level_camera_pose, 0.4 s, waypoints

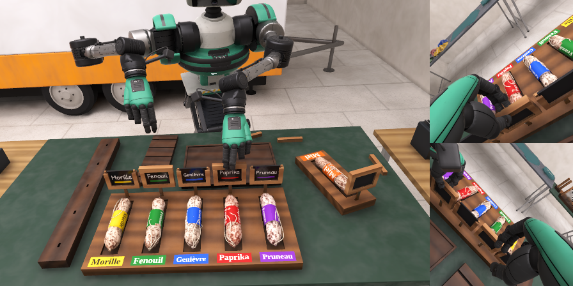R -208 436 728, 0 100 0, 24 0 -97, 24, tips 15 27 124, 23 67 126, 6 66 125, -10 40 66, -22 39 60. L 17 521 642, 0 100 -5, 1 5 100, 9, tips 16 -34 124, 26 -58 125, 9 -58 125, -10 -43 55, -22 -42 51. Base. Camera 1485, -3 57 82, 100 5 0
R448609432500600500524500403024t500500500i500500500m500500500r500500500l500500500 L504630410500600495501505600009t500500500i500500500m500500500r500500500l500500500 B500500500

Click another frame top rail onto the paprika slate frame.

L504630410500600494501506600015t499504499i502496499m501495499l501501501
